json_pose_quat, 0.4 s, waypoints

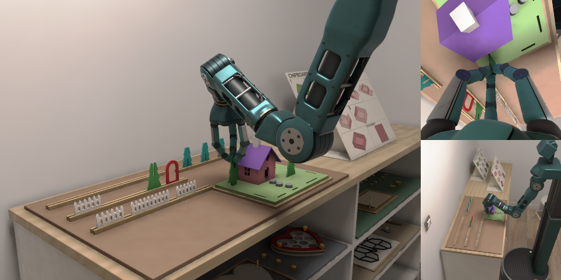R 447 -147 901, -6 -10 -99, -39 92 -7, 0, tips 0 -6 152, 10 6 152, -6 3 152. Base. Camera -107 744 1193, 56 -80 -23, -82 -57 -1
{"arm": {"position": [0.447, -0.147, 0.901], "rotation": [0.041, 0.195, -0.979, 0.042], "gripper": 0.000, "thumb": [0.000, -0.006, 0.152], "index": [0.010, 0.006, 0.152], "middle": [-0.006, 0.003, 0.152]}, "base": [0.000, 0.000, 0.000]}

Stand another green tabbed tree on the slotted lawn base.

{"arm": {"position": [0.448, -0.150, 0.899], "rotation": [0.042, 0.195, -0.978, 0.053], "gripper": 0.006, "thumb": [0.000, 0.008, 0.144], "index": [-0.010, -0.006, 0.140], "middle": [0.013, -0.007, 0.138]}}
